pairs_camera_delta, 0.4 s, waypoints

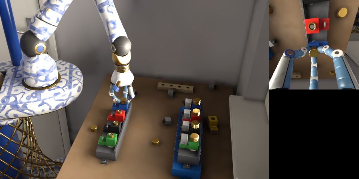R -47 40 1395, 1 81 58, -71 -40 58, 24, tips 0 -21 147, 17 10 147, -17 10 147. Base. Camera 1758, 0 -82 -58

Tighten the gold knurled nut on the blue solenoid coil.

position x=-1 y=+0 z=+1 rotation rx=+0.0 ry=-14.1 rz=-9.9 grip=+7 thumb thumb_x=+0 thumb_y=-5 thumb_z=+0 index index_x=+4 index_y=+3 index_z=+0 middle middle_x=-4 middle_y=+2 middle_z=+0 | base forward=+0 left=+0 turn_left=+0.0
